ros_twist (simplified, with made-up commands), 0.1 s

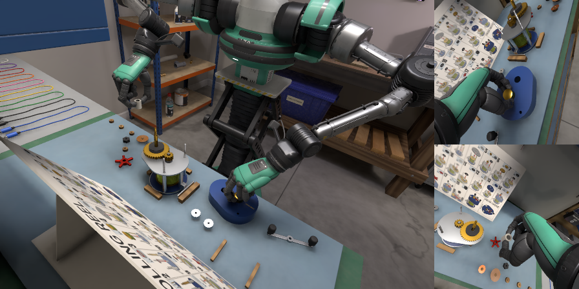R 503 -104 211, 2 11 -99, 100 -1 2, 5, tips 18 32 107, 18 60 108, 7 44 68, -10 41 60, -21 40 54. L 468 238 65, 2 -2 -100, -74 68 -2, 20, tips 15 -30 124, 24 -64 125, 6 -65 125, -10 -43 56, -22 -42 51. Base. Camera 857 358 525, -70 -38 -60, -56 82 12

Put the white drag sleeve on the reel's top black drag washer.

right_twist: {linear: {x: 0.053, y: 0.173, z: -0.023}, angular: {x: 0.00, y: 0.00, z: 0.00}}
right_gripper: {position: 0.001}
right_thumb: {thumb_x: 0.000, thumb_y: 0.000, thumb_z: 0.000}
right_index: {index_x: 0.000, index_y: 0.000, index_z: 0.000}
right_middle: {middle_x: 0.000, middle_y: 0.000, middle_z: 0.000}
right_ring: {ring_x: 0.000, ring_y: 0.000, ring_z: 0.000}
right_little: {little_x: 0.000, little_y: 0.000, little_z: 0.000}
left_twist: {linear: {x: 0.000, y: 0.000, z: 0.000}, angular: {x: 0.00, y: 0.00, z: 0.00}}
left_gripper: {position: 0.005}
left_thumb: {thumb_x: 0.000, thumb_y: 0.000, thumb_z: 0.000}
left_index: {index_x: 0.000, index_y: 0.000, index_z: 0.000}
left_middle: {middle_x: 0.000, middle_y: 0.000, middle_z: 0.000}
left_ring: {ring_x: 0.000, ring_y: 0.000, ring_z: 0.000}
left_little: {little_x: 0.000, little_y: 0.000, little_z: 0.000}
cmd_vel: {linear: {x: 0.000, y: 0.000}, angular: {z: 0.00}}
